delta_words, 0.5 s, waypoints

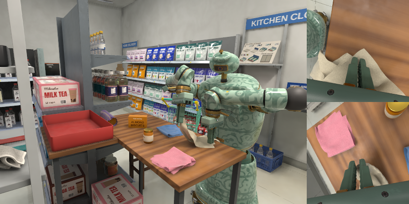R 122 244 797, -11 95 -28, -36 23 90, 9. L 276 348 817, 0 100 0, -78 0 -62, 4. Base. Camera 374, 0 20 98, 100 -2 0

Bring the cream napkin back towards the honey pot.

R down 1 close 5 L left 10 near 11 cw 17 open 19 B500500500
